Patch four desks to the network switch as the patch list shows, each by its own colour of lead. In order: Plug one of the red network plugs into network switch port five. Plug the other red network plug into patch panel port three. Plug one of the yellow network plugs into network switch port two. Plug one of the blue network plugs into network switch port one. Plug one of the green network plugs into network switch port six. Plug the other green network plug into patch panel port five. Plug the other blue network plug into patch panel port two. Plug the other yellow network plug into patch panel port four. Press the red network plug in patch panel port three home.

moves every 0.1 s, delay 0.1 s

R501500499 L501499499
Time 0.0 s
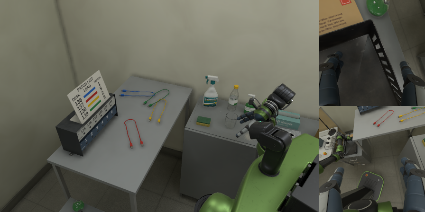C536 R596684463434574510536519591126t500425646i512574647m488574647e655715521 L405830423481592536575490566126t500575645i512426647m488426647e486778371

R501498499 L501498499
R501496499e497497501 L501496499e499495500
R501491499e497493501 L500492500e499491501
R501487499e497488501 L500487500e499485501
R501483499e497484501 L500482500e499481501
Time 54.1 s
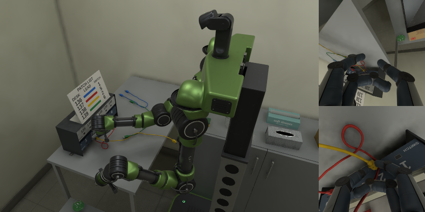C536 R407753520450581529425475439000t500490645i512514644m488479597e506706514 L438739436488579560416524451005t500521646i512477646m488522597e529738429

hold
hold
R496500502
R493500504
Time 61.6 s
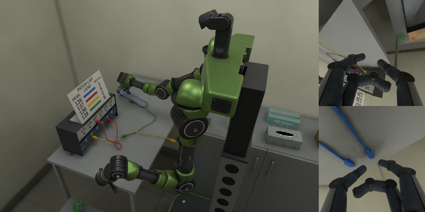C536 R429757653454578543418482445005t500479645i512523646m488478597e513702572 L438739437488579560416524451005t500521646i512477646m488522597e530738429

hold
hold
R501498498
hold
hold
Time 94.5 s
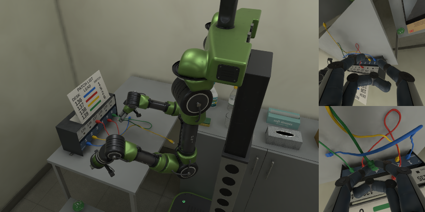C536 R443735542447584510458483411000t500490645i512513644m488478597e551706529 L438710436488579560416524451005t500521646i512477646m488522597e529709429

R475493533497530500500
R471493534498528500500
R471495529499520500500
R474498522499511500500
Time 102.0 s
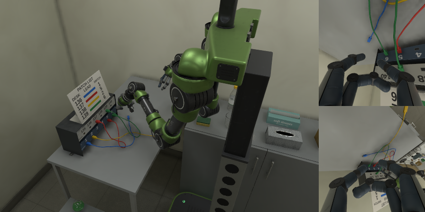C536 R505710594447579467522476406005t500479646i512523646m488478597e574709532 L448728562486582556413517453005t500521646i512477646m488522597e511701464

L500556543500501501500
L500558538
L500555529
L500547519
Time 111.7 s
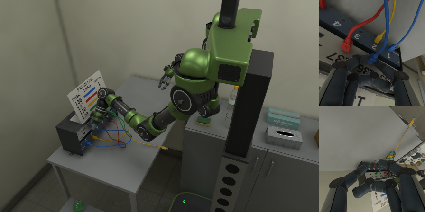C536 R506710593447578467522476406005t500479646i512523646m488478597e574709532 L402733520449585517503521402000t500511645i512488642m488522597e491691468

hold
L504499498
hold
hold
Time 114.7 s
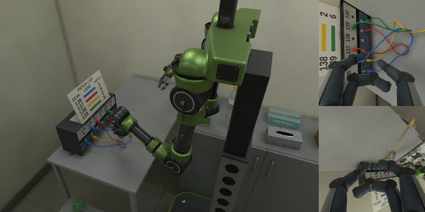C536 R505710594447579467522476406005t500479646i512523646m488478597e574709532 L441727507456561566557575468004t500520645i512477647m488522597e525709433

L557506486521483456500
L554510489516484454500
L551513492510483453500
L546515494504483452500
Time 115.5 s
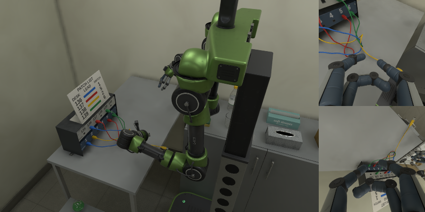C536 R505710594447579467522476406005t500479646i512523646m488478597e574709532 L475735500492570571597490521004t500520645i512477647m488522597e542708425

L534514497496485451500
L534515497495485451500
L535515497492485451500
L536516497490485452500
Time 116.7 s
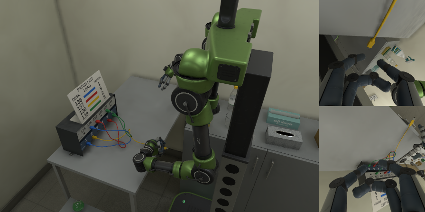C536 R505710593447579467522476406005t500479646i512523646m488478597e574709532 L509759502558556559489434574004t500520645i512477647m488522597e550707420

hold
hold
hold
hold
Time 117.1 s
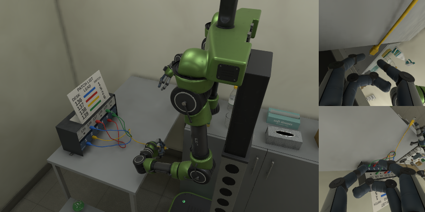C536 R505710594447579467522476406005t500479646i512523646m488478597e574709532 L508763504558556559487435575004t500520645i512477647m488522597e547707421

hold
L500504505496500500500
L499508510493500499500
L499511514492500499500
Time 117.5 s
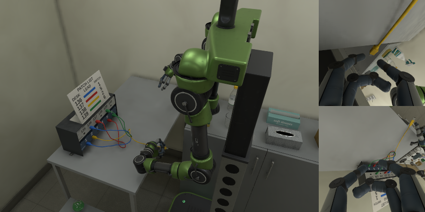C536 R505710593447579467522476406005t500479646i512523646m488478597e574709532 L509763504558556558487436575004t500520645i512477647m488522597e547707420

L499511513494500499500
L500509511
L501508508498500500500
L500505505
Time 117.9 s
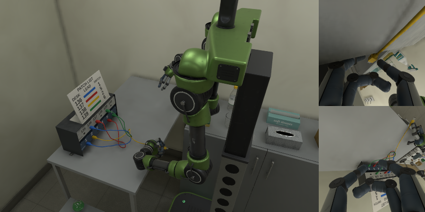C536 R505710594447579467522476406005t500479646i512523646m488478597e574709532 L508767508559560554487442580004t500520645i512477647m488522597e543708421

hold
L501500500
hold
hold
hold
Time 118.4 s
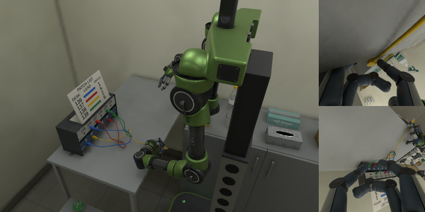C536 R505710594447579467522476406005t500479646i512523646m488478597e574709532 L508768510559561553487442581004t500520645i512477647m488522597e542708422

hold
L501500500
hold
hold
L501500499
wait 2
Lt500481497i500515498
Lt500479494i500520493
Lt500479493i500520492
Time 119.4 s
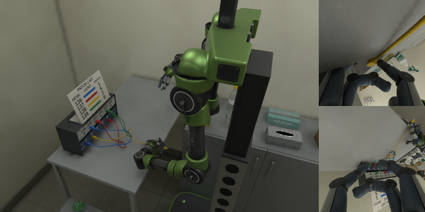C536 R505710594447579467522476406005t500479646i512523646m488478597e574709532 L508768510559561553486442581000t500518645i512479647m488522597e542708421

Lt500479490i500519491
Lt500477487
Lt500476484
Lt500475482
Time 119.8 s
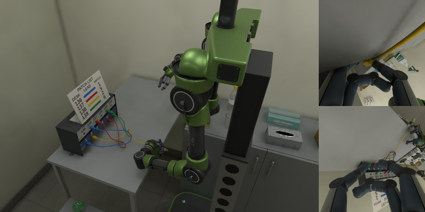C536 R505710594447579467522476406005t500479646i512523646m488478597e574709532 L508768510559561553486442581000t500504642i512482646m488522597e542708421

Lt500476481
Lt500477482
hold
hold
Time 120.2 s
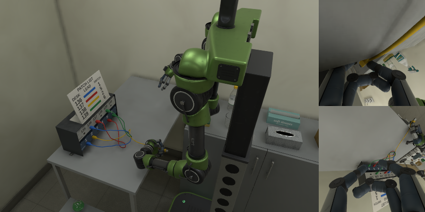C536 R505710594447579467522476406005t500479646i512523646m488478597e574709532 L508768510559561553487442581000t500496636i512477647m488521597e542708421

hold
hold
hold
hold
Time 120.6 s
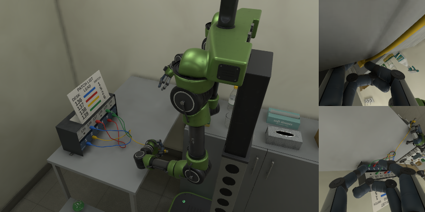C536 R505710593447579467522476406005t500479646i512523646m488478597e574709532 L508768510559561553487442581000t500493634i512476648m488520597e542708421

hold
hold
hold
hold
hold
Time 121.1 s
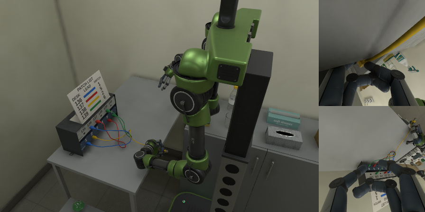C536 R505710593447579467522476406005t500479646i512523646m488478597e574709532 L508768510559561553487442581000t500492633i512476648m488520597e542708421

hold
hold
hold
hold
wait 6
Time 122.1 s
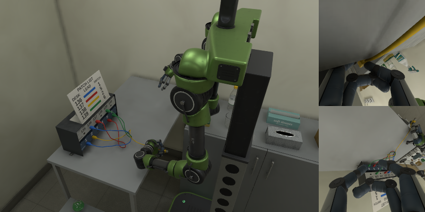C536 R505710593447579467522476406005t500479646i512523646m488478597e574709532 L508768510559561553487442581000t500492633i512476648m488520597e542708421

hold
hold
hold
hold
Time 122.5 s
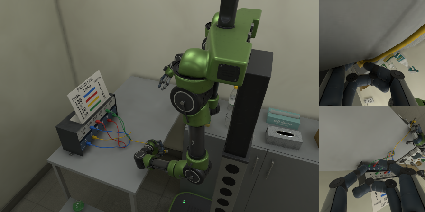C536 R505710593447579467522476406005t500479646i512523646m488478597e574709532 L509768510559561553487443581000t500491632i512476648m488520597e542708421

hold
hold
hold
Lt500506509
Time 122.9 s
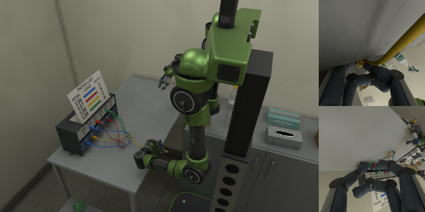C536 R505710593447579467522476406005t500479646i512523646m488478597e574709532 L508768510559561553487443581000t500490631i512478647m488520597e542708421

Lt500508510
Lt500508509
Lt500507508
Lt500500502
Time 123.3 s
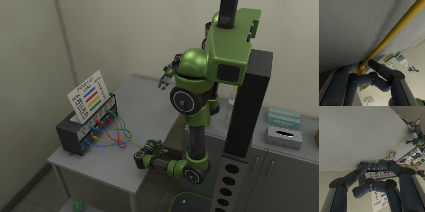C536 R505710594447579467522476406005t500479646i512523646m488478597e574709532 L508768510559561553487443581000t500500642i512493642m488521597e542708421

Lt500495497i500512494m500502500
Lt500493494i500511493
Lt500493494i500513492m500503500
Li500514492m500503500
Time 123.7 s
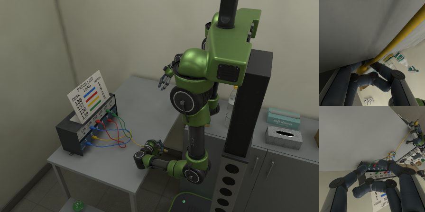C536 R505710594447579467522476406005t500479646i512523646m488478597e574709532 L508768510559561553486442581000t500501642i512497640m488522597e542708421

Lt500518504i500485504
Lt500519504i500485504m500501500
Lm500499500
Li500485502m500497500
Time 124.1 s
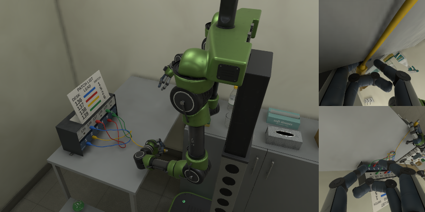C536 R505710594447579467522476406005t500479646i512523646m488478597e574709532 L508768510559561553486442581000t500516645i512488643m488524597e542708421

Li500488502m500498500
Li500493502
Li500498502
hold
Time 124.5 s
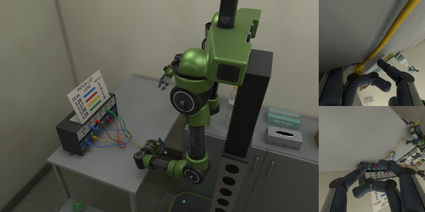C536 R505710594447579467522476406005t500479646i512523646m488478597e574709532 L508768510559561553486442581004t500520646i512476645m488522597e542708421

Li500501501
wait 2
L500499492498503500500
L499498486496506499500
L498497481494509499500
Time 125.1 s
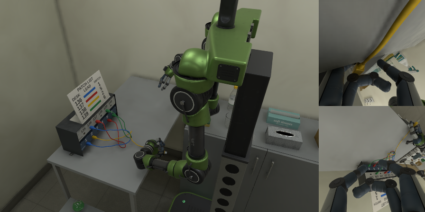C536 R505710594447579467522476406005t500479646i512523646m488478597e574709532 L508768510559561553487443581004t500520646i512477646m488522597e542708422

L497496479494511499500
L496493480494511499500
L495490481494510498500
L495487483496507499500
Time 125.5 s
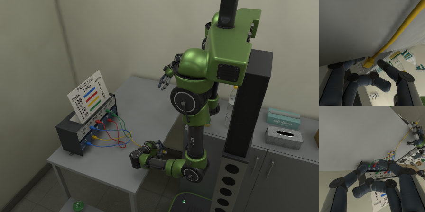C536 R505710594447579467522476406005t500479646i512523646m488478597e574709532 L507767503565563542496448585004t500521646i512477646m488522597e541708424

L496486485497505499500
L498489490
hold
L500498498500500500500
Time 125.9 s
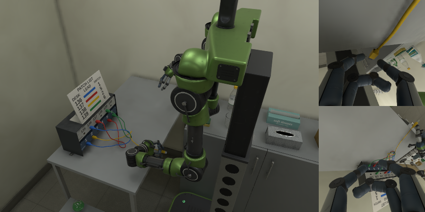C536 R505710594447579467522476406005t500479646i512523646m488478597e574709532 L506763498568564535501452588004t500521646i512477646m488522597e540708425

L500499499
hold
hold
R491500486497500501500 L500489495504504509500
R480502471493500503500 L499478490509508519500
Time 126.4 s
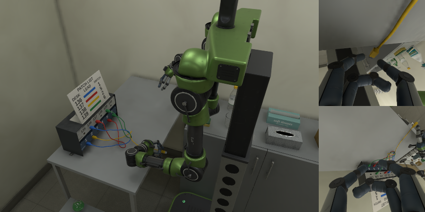C536 R505710594447579467522476406005t500479646i512523646m488478597e574709532 L505762498568564535501452588004t500521646i512477646m488522597e540708425

R470503456490500504500 L497467484513513530500
R465504447487500505500 L495461481516517537500
R464505442486501505500 L492461480516521540500
R465507439484501504500 L490465482515523541500
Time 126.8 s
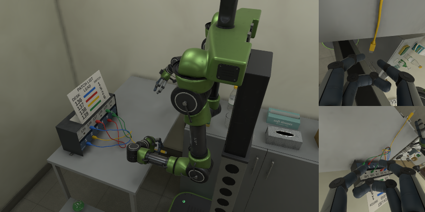C536 R496711582445573460523468408005t500479646i512523646m488478597e576709529 L504754493552577536526445579004t500521646i512477646m488522597e547707422

R468508437483502503500 L487472485513525542500
R472509435483502502500 L486478488510525542500
R478510433482503501500 L486483490507526542500
R483512432482504500500 L485487491504525543500
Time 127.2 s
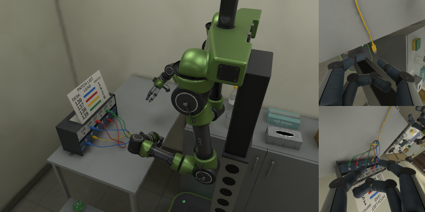C536 R484714561441563449523452415005t500479646i512523646m488478597e581709525 L499744488521589540570457557004t500521646i512477646m488522597e553706419

R489513431481506499500 L485490492500525543500
R495515430480507497500 L483492493498525544500
R502518431479508495500 L482492493495526543500
R508522432479509493500 L480492493493528542500
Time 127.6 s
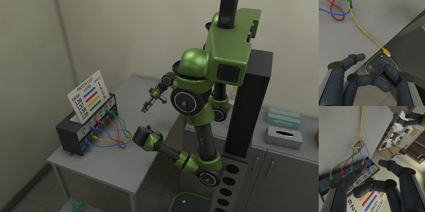C536 R479718538438551440518435426005t500479646i512523646m488478597e590707524 L493740486488590542595499531004t500521646i512477646m488522597e557704415

R516526435479511490500 L478492492493530540500
R523530439479513488500 L476492492493532538500
R532534447480515486500 L473492490492534535500
R540538455481517485500 L470490491491537533500
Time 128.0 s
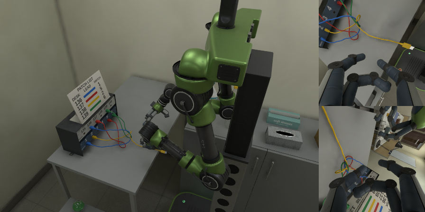C536 R482726515435543437502418442005t500479646i512523646m488478597e602705526 L484738483461580546589545498004t500521646i512477646m488522597e559702409

R547541466483519483500 L468489492494540529500
R552543477485521482500 L467489494498543524500
R555543489488522481500 L467488498500544521500
R556543500491523481500 L467487502498544520500
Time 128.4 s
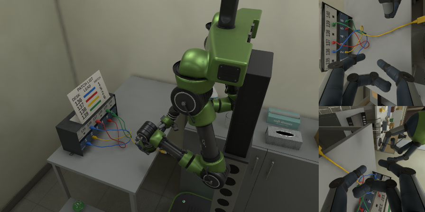C536 R496739502430543443476410463005t500479646i512523646m488478597e617699534 L474734481459568560559571460004t500521646i512477646m488522597e559703413

R556543508493523482500 L467485507490542520500
R551543513495522484500 L467483510482539521500
R534543509497517488500 L467482512480539521500
R514540503498511492500 L467481513483541519500
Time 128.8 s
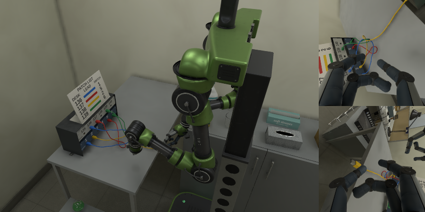C536 R515754504426553458450415481005t500479646i512523646m488478597e628691545 L463729483477566571515575435004t500521646i512477646m488522597e548707422

R502528499 L468483513487540513500
L472485511489536508500
R499504499 L481490506492524504500
hold
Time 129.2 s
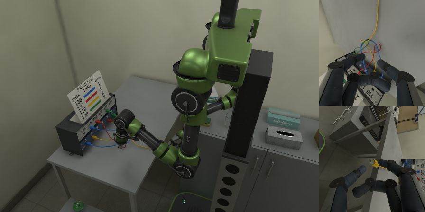C536 R518765505426557464443419488005t500479646i512523646m488478597e627691549 L453724488496575566470562427004t500521646i512477646m488522597e530709430

L499497500
hold
hold
hold
